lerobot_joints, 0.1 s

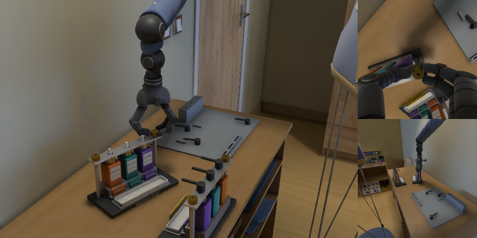R joints 92 37 -116 104 -65 -5 -42, 723 -205 167, 1 0 -100, -95 -30 -1, 22, tips 0 -24 158, 15 21 160, -15 21 160. Torso joints 885. Base. Camera 705 1090 841, -5 -90 -43, -100 5 1
{"j1.pos": 92.1, "j2.pos": 36.9, "j3.pos": -116.5, "j4.pos": 103.7, "j5.pos": -65.0, "j6.pos": -4.9, "j7.pos": -41.8, "grip.pos": 15, "thumb_x.pos": 0.0, "thumb_y.pos": -23.6, "thumb_z.pos": 158.5, "index_x.pos": 15.2, "index_y.pos": 21.0, "index_z.pos": 159.6, "middle_x.pos": -15.2, "middle_y.pos": 21.4, "middle_z.pos": 160.3, "t1.pos": 884.6, "forward.pos": 0.0, "left.pos": 0.0, "turn_left.pos": 0.0}

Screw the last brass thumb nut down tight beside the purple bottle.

{"j1.pos": 92.0, "j2.pos": 36.8, "j3.pos": -116.4, "j4.pos": 103.5, "j5.pos": -64.9, "j6.pos": -4.7, "j7.pos": -41.6, "grip.pos": 13, "thumb_x.pos": 0.0, "thumb_y.pos": -20.5, "thumb_z.pos": 158.5, "index_x.pos": 15.2, "index_y.pos": 19.0, "index_z.pos": 160.1, "middle_x.pos": -15.2, "middle_y.pos": 19.0, "middle_z.pos": 160.2, "t1.pos": 884.7, "forward.pos": 0.0, "left.pos": 0.0, "turn_left.pos": 0.0}
